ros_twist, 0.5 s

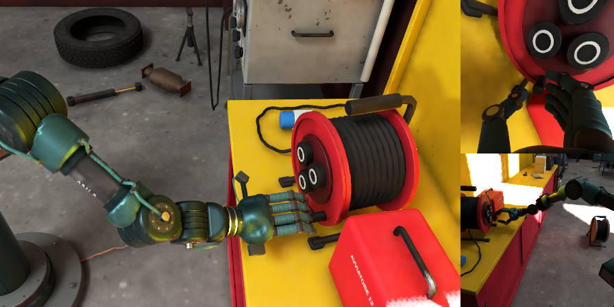R 830 447 785, 53 80 -28, 40 5 91, 29, tips 0 -26 144, 35 21 146, 12 21 146, -12 21 146, -35 21 146. Camera 1046 -59 1501, -45 55 -71, 75 66 3

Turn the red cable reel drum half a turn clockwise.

twist: {linear: {x: 0.019, y: 0.031, z: -0.003}, angular: {x: 0.00, y: 0.00, z: 0.00}}
gripper: {position: 0.013}
thumb: {thumb_x: 0.000, thumb_y: 0.010, thumb_z: 0.000}
index: {index_x: 0.000, index_y: -0.015, index_z: 0.000}
middle: {middle_x: 0.000, middle_y: -0.015, middle_z: 0.000}
ring: {ring_x: 0.000, ring_y: -0.015, ring_z: 0.000}
little: {little_x: 0.000, little_y: -0.015, little_z: 0.000}
